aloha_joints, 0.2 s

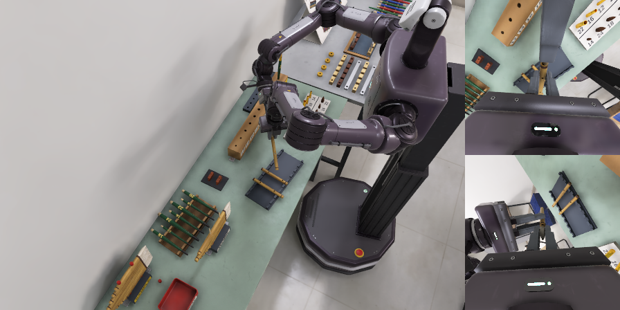R joints 79 31 -94 82 -49 42 124, 471 42 1019, -35 77 -54, 25 -48 -84, 10. L joints 114 28 -125 111 -55 10 105, 449 94 990, 4 -9 -99, -91 -42 0, 12. Torso joints 801. Base. Camera 331 986 2220, 17 -52 -84, -96 -27 -3
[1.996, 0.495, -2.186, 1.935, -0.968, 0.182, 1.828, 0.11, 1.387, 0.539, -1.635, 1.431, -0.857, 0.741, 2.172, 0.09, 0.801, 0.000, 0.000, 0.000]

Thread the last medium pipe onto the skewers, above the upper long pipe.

[1.997, 0.496, -2.183, 1.935, -0.966, 0.183, 1.827, 0.00, 1.400, 0.554, -1.635, 1.428, -0.872, 0.759, 2.162, 0.00, 0.801, 0.000, 0.000, 0.000]
